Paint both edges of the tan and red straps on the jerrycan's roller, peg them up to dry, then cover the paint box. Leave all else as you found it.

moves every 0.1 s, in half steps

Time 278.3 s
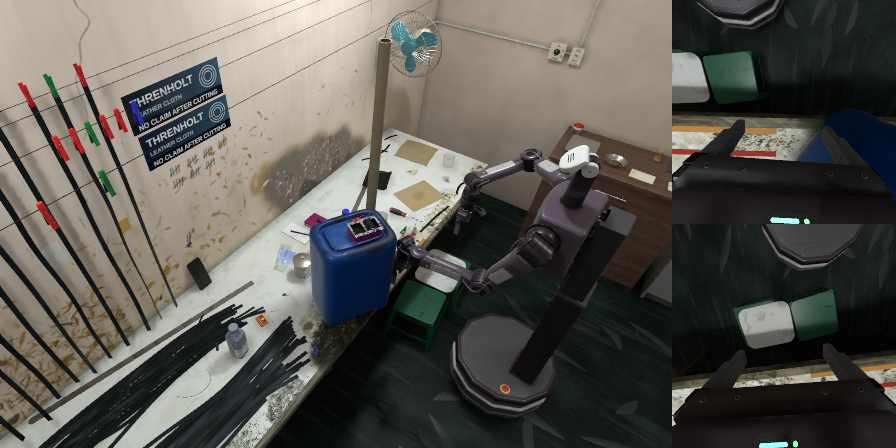C543 R672894654500600500436500424110e739797669 L585902579500600500436500424110e659852529

hold
R502500498 B502497495
L500500498 B508489481
R502502502 L502500500 B514478463
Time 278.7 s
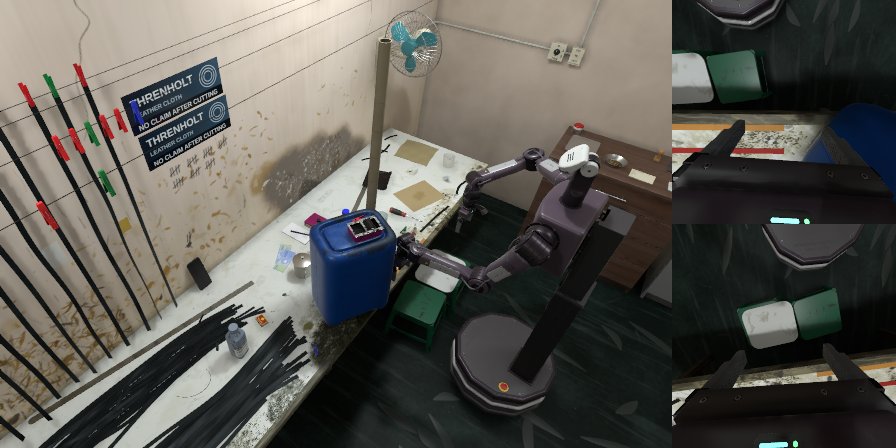C543 R677893659500600500433500426110e742797671 L587902588500600500433501426110e658852533

B520468448
B523463440
B523462439
B520466444
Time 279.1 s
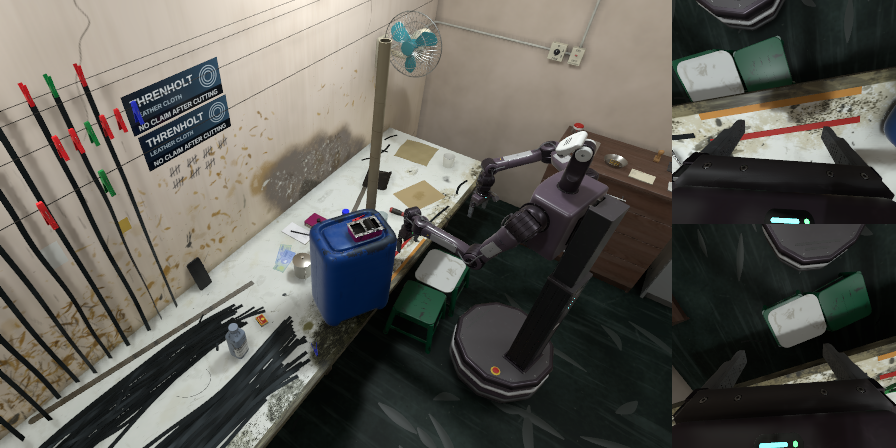C543 R703894688500600500420500440110e767797685 L602902634500600500420500440110e661852565

B516474456
B510484472
B504494489
hold
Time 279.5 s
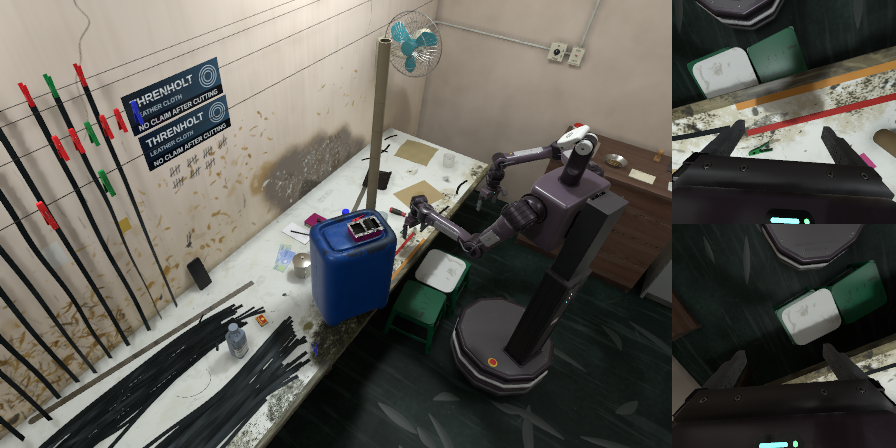C543 R715894697500600499416499445110e783797691 L610902650500600499416500445110e665852581

hold
hold
hold
hold
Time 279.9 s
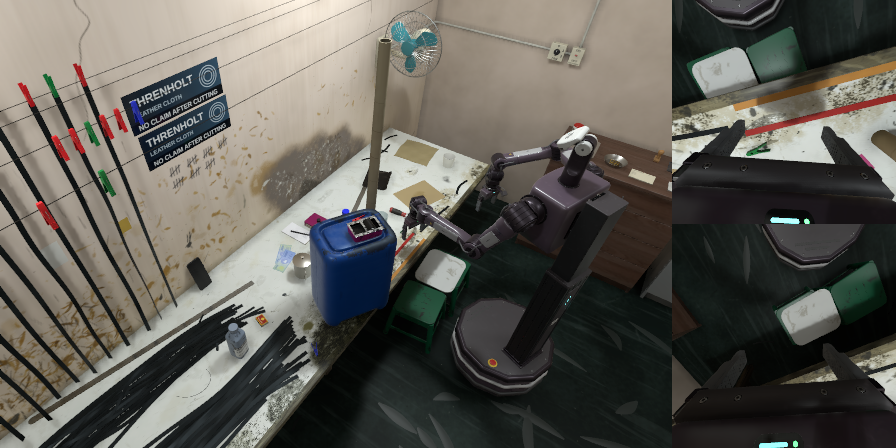C543 R714894696500600500416500445110e782797690 L609902649500600500416500445110e665852580

hold
hold
R495500495497480506460 L504502503503484507460
R489500494494460511460 L507504505508466513460
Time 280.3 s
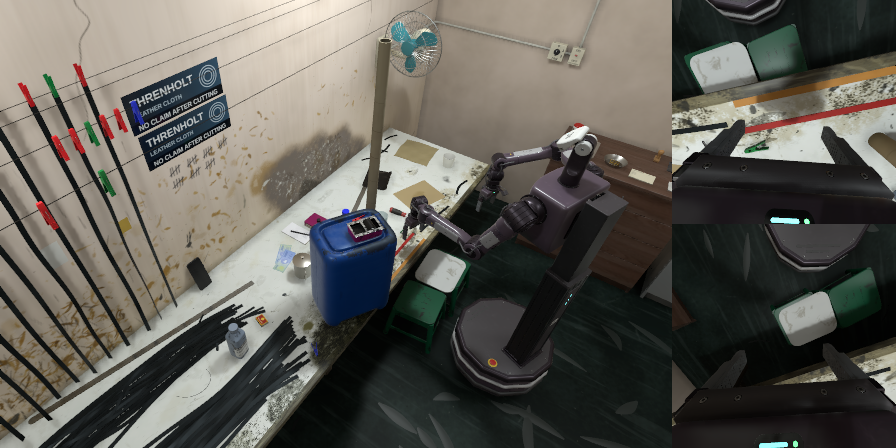C543 R713894696497600498423497437110e782797691 L609902650497600501421498438110e665852579

R487500492494450515460 L511506506512456516460
R485500490493442519460 L513506508515452519500
R483500491497440522460 L511506508517450519500
R483500491501442522460e520492499 L511506508518450515460
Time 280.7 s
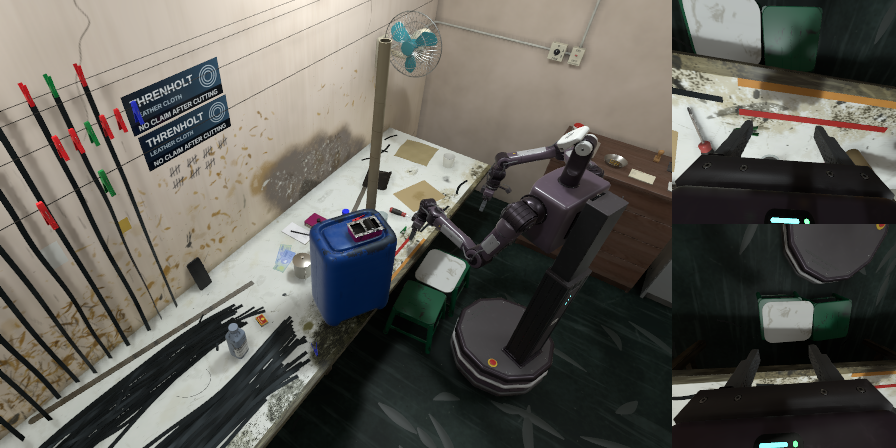C543 R710893694485598491458485411070e787796690 L612903652481598509450498413080e666855569

R485500492502442525460e520492499 L511504508520452513460
R485500492504440529500e525494498 L511504508520452513460
R485500492508440529500 L511506508522454513460
R485498494511442532500 L511504508523456512473
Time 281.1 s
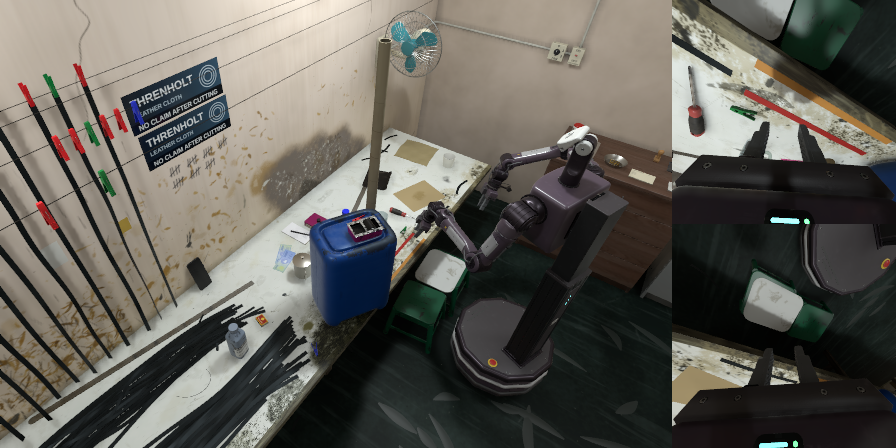C543 R706893693470594485505486401030e792795690 L614904654467593515484510402033e663856561

R487498494513446532500 L511504506523458508500
R487498492513448532500 L509504507525460506500
R487500492517448533500 L509504505526464504500
R485498494519448535500 L509504505526466502500
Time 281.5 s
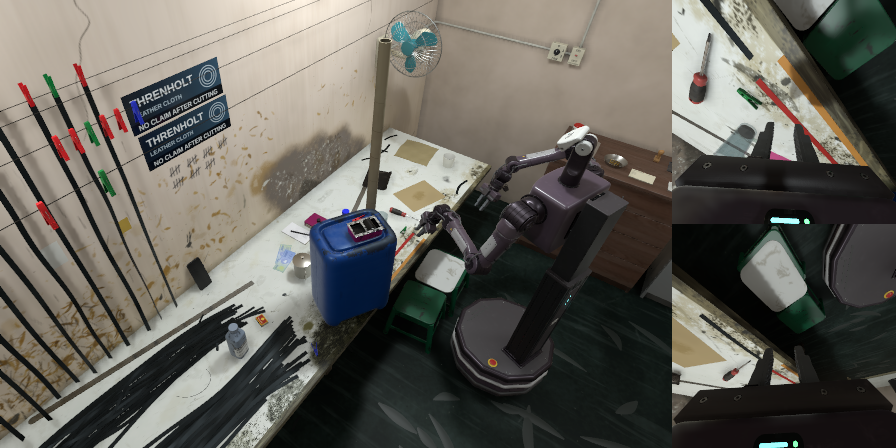C543 R703893691454587480545504411030e798796688 L616905655459589521513529405028e662855557

R485496494521450536500 L509504505524468500500
R487498494521452536500e510498498 L509504505523472497500
R483498489523450536500 L509504505523476495500
R481496491525452538500 L509506505523476493500
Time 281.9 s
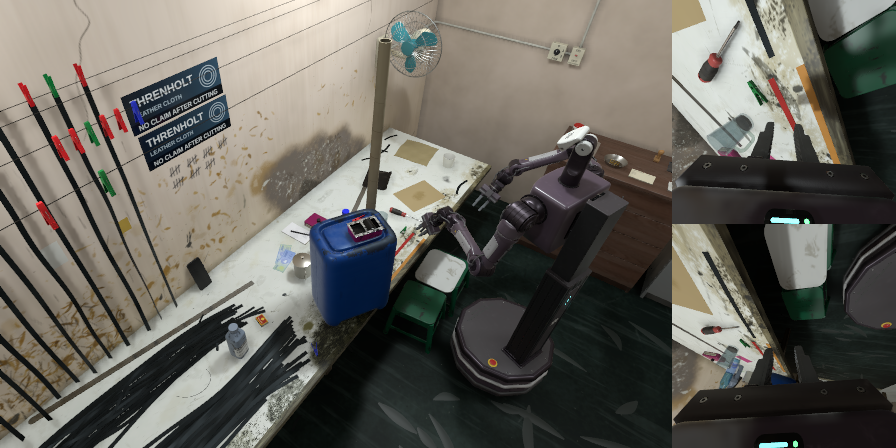C543 R699892690440576474570533437030e800796688 L618906657456585528533544417028e666857556

R479498489525454538500 L508506503522478491500
R480498487527454538500 L508506503518482489500
R474498486529454539500 L508506503516484486500
R470498485529456539500 L508508503515486484500e535506507
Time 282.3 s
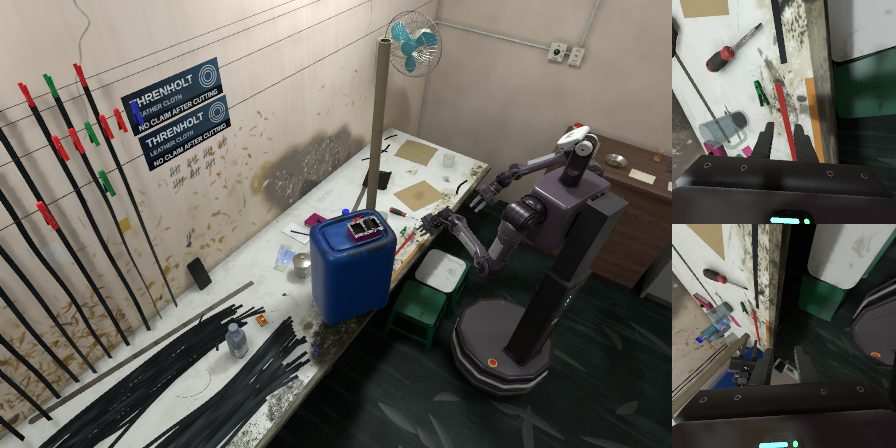C543 R694891687431563465572564473030e799798688 L620907658460585534549551429028e675858557

R466496483528458541500 L506508503511488483500e532504513
R463496480528460543500 L506508501509488483500
R457496479530464545500 L508510499505488483500
R451498476529468547500 L506510499501490482500
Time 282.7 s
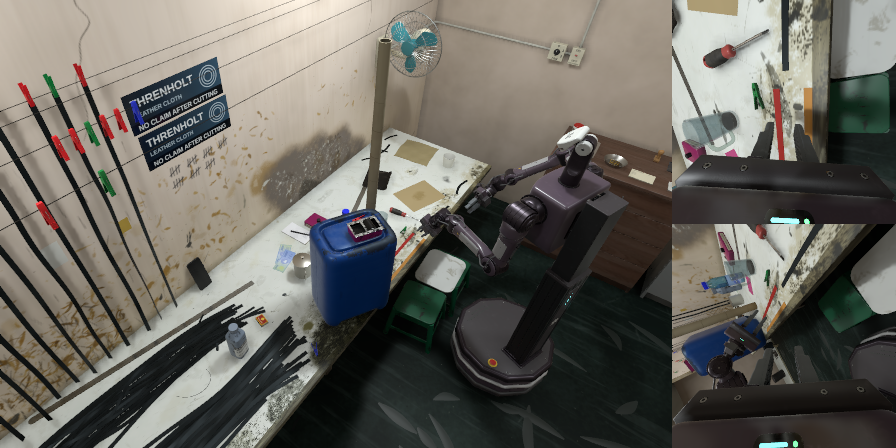C543 R685890683424547456549587509030e792803688 L621908658469588535562547437028e682859560

R447496476529472549500 L504510501497490481500
R443494475529476551500 L504512499494490483500
R437494474530482553500 L505510497490490484500
R435494472532488557500 L505512497486490486500
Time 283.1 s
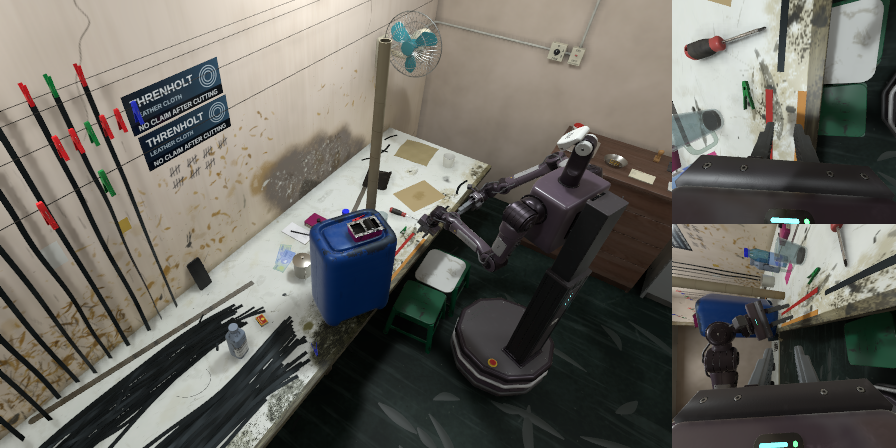C543 R671888678417526450508593536030e782813686 L622911658478594527572534440028e683858567

R433494472529492559500 L503512496485492490500
R435496474528496555500 L501512494485492492500
R445494477523500546500 L503510496487492494500
R460496484517502535500 L502508498488494496500
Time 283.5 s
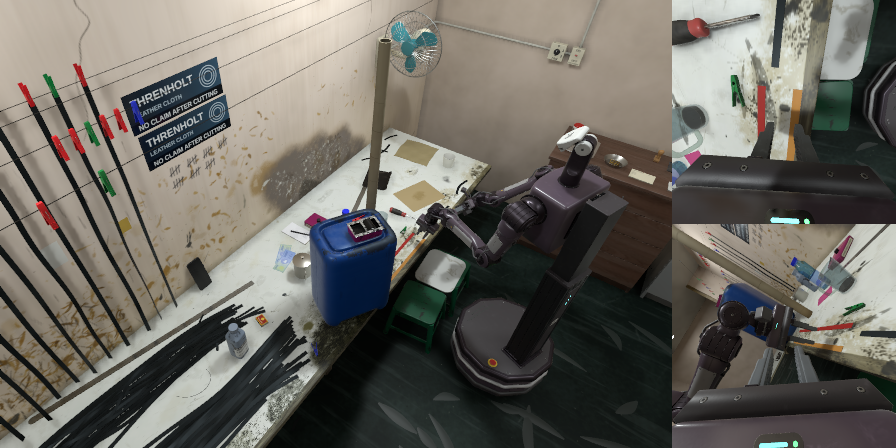C543 R658887673413503451473580553030e771827677 L623913658482597515577523441028e677857571

R481498491507502517500
R494500497501502504500 L500500498
hold
R502502498
R502502498500500500500
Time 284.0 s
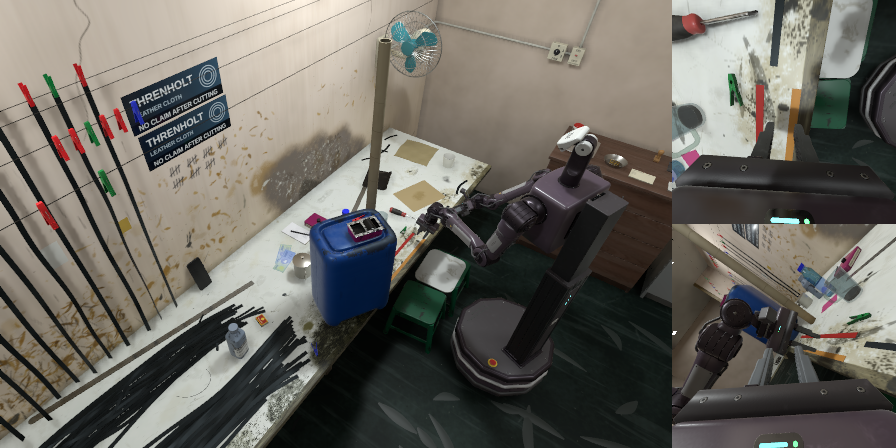C543 R656887673412500452470578555030e768831674 L623913657483598514578522441028e675857572

hold
hold
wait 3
R501500496 L502502498
hold
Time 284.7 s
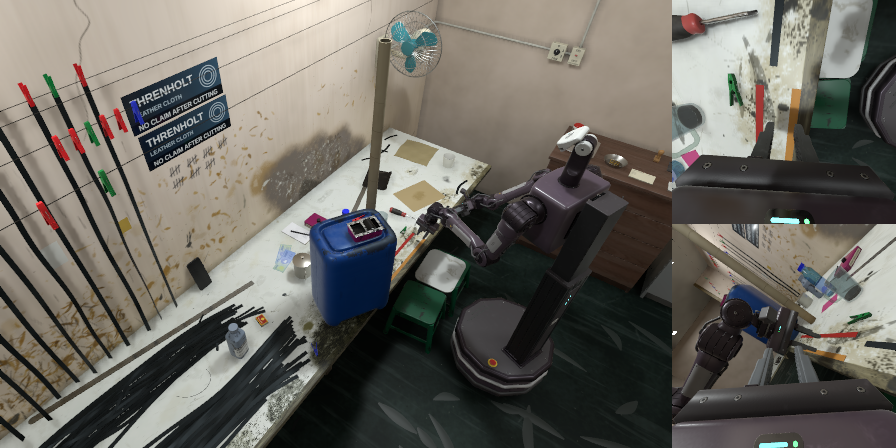C543 R656887672412500452470578555030e768831674 L623913657483598514578522441028e676857572

hold
hold
L504514499495500495500
L508528501490500488500
L510538503488498484500
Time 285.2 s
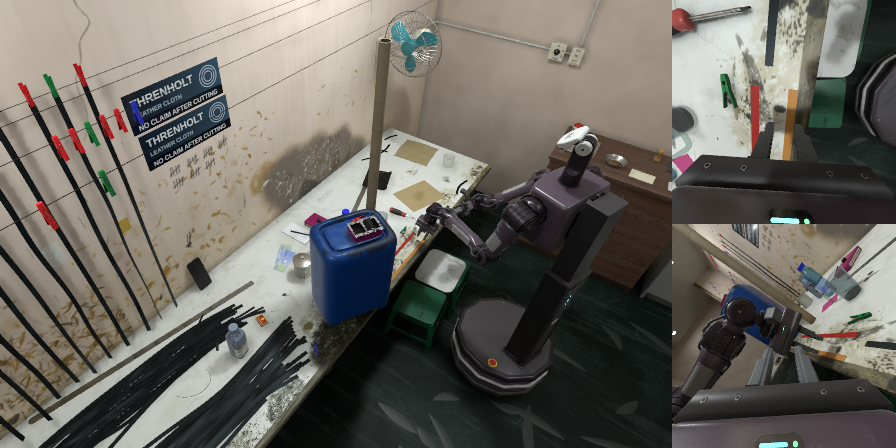C543 R656887672412500452470578555030e768831675 L624916657487599510579516440028e675856575

L510540503487498482500
L510536501488500484500
L510530501490500486500
L506526499
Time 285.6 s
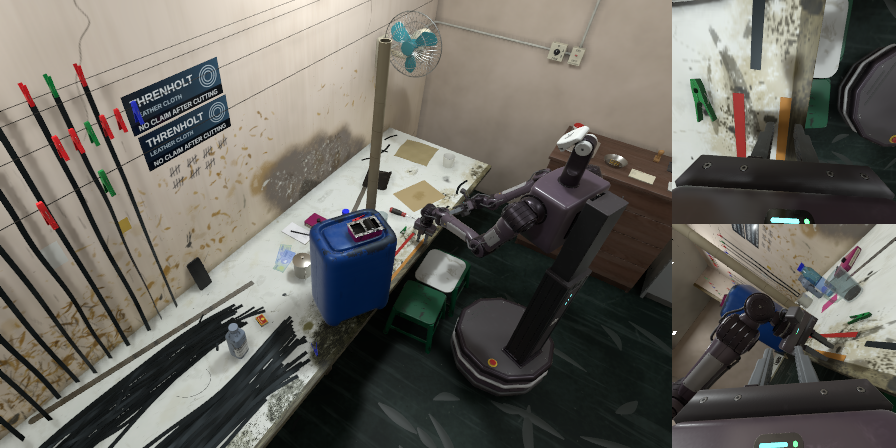C543 R656887672412500452470578555030e768831675 L626924658499600500580501440028e673852584

L502522498
L500518498
L500510500
L500506500
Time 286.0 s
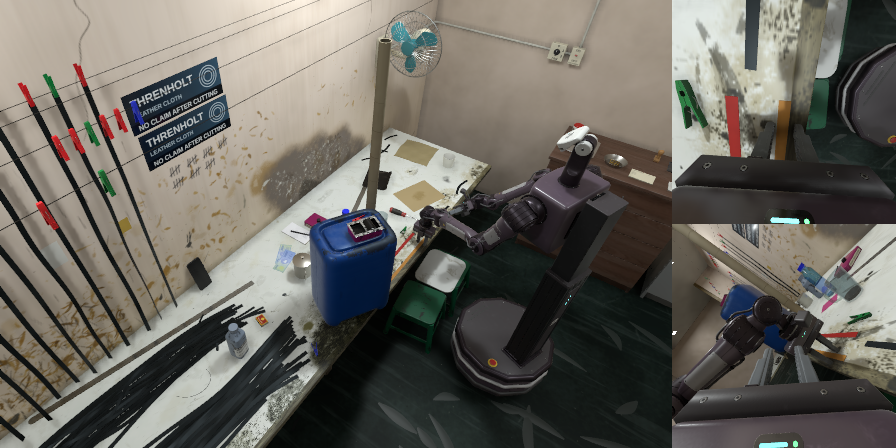C543 R656887672412500452470578555030e768831675 L626928658500600500580500440028e673852585

hold
hold
L500502498500500500497
L500502498500500500496
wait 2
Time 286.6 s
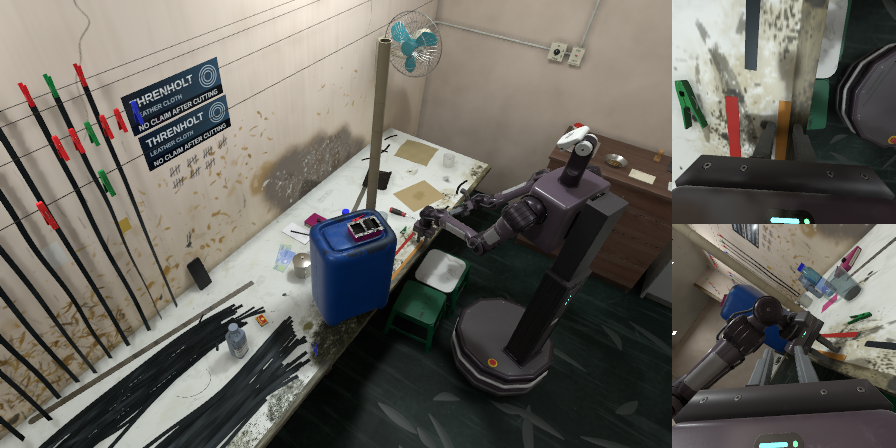C543 R656887672412500452470578555030e768831675 L626928658500600500580500440024e673852585

L502502498500500500497
hold
L502502498500500500497
hold
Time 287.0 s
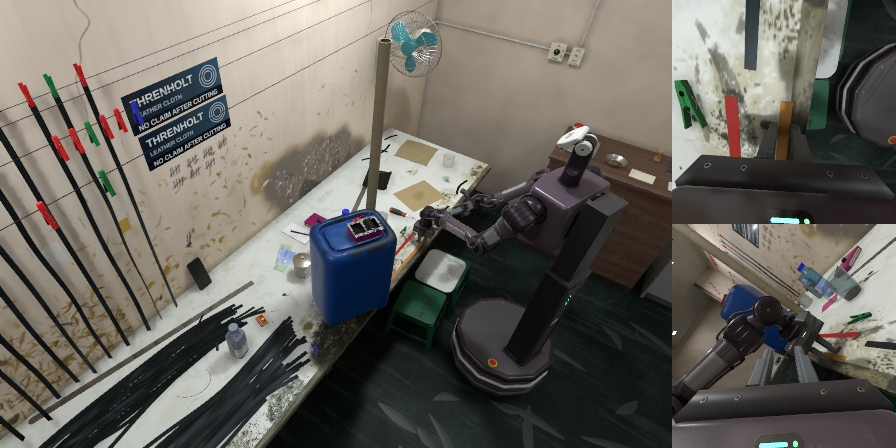C543 R656887672412500452470578555030e768831675 L626928658500600500580500440018e673852585

L500502500500500500497
hold
L500502498500500500497
hold
hold
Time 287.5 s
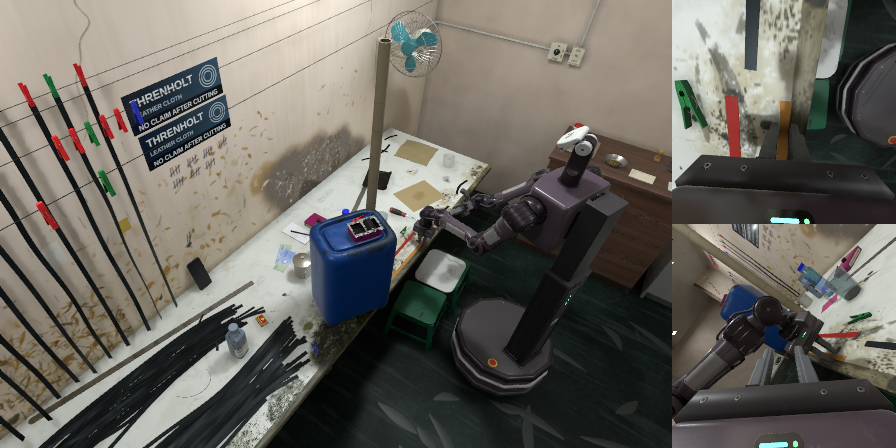C543 R656887672412500452470578555030e768831675 L626928658500600500580500440015e673852585

R500502498 L502482498502500500500
R498502498 L502462498504502503500
R497500495 L502452500509506507500
R495498495 L504450499512510512500
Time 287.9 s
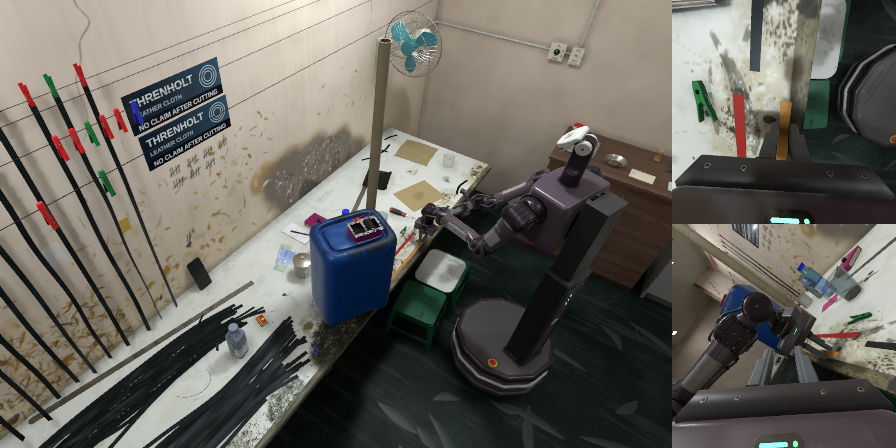C543 R656887672412500452470578555030e768831674 L626921658497600504579504439015e674854581

R491498493 L506450499516514515500
R489498492 L506448499520516517500
R489500492 L507446497523518520500
R489500492 L508446499523518522500
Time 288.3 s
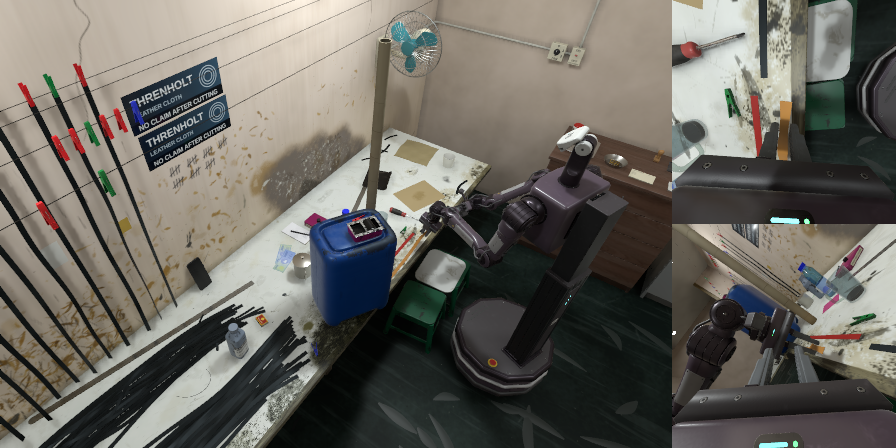C543 R653886671412500452470578555030e767831674 L627909658486597520569524432015e679857570

R489498492 L508446499523518522500e521510444
R487498492 L510444500523518520500e522506447
R487498490 L510444498523518520500e529504454
R489498490 L508444499523518520500e533502458
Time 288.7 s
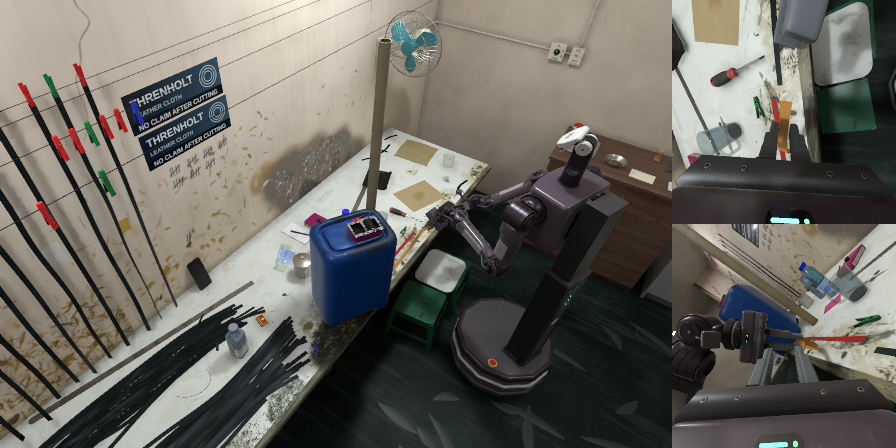C543 R651886669412500452470578555030e765831674 L629896658475589539554546429015e685859558

R491500493500498500500 L508450499519516519500e531500466
R491500495 L506460499516514517500e528498474
R493500495 L506472499513510510500e521498481
L504482499509506507500e514498488
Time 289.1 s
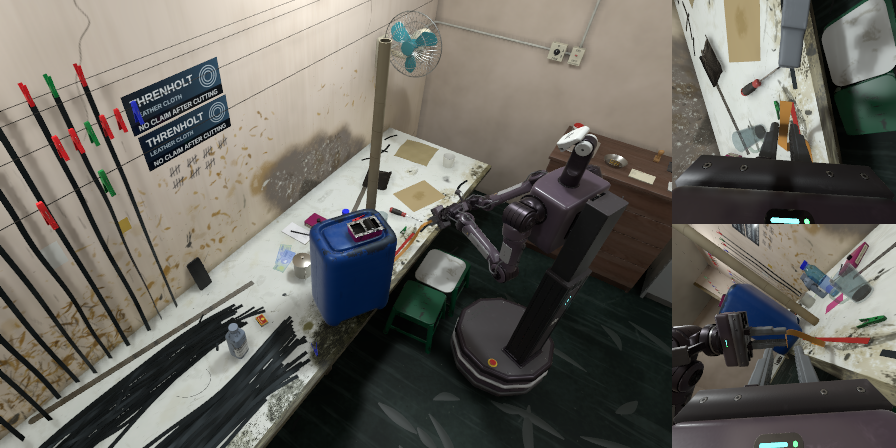C543 R648885668413500451469578555030e763831673 L631887658470579553540561431015e691859551

R500500498 L502492498e509498495
Le502500500
hold
hold
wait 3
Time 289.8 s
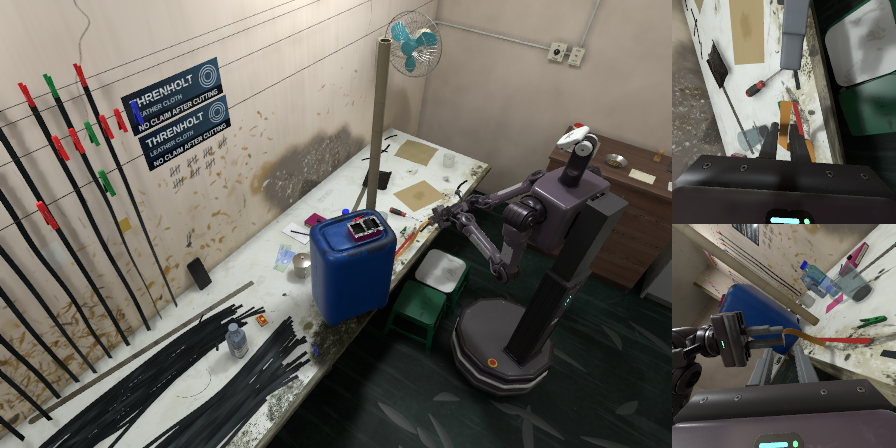C543 R648885668413500451469578555030e763831673 L631885658469578555538563432015e692859551

R489502492500500502500
R478502485501500504500
R475502480501498504500
R474500482
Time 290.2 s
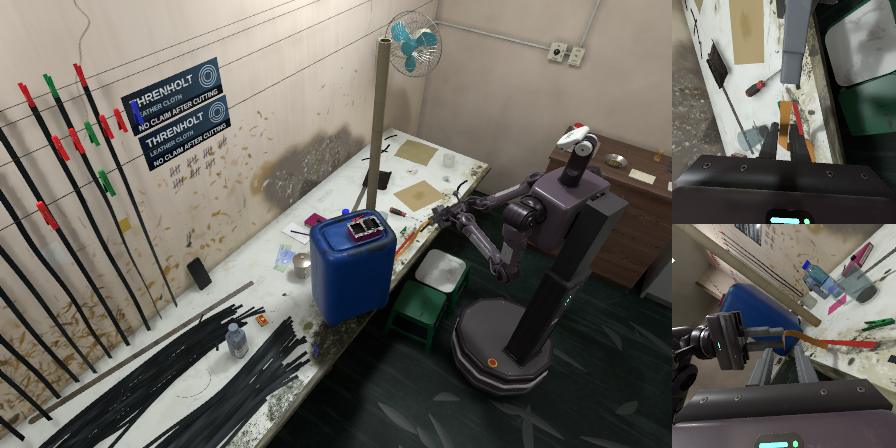C543 R645886665413498450467577555030e759833670 L631885658469578554538563432015e692859551

R474500482502500502500 L502500500
R476500484
R482500487
R487500490
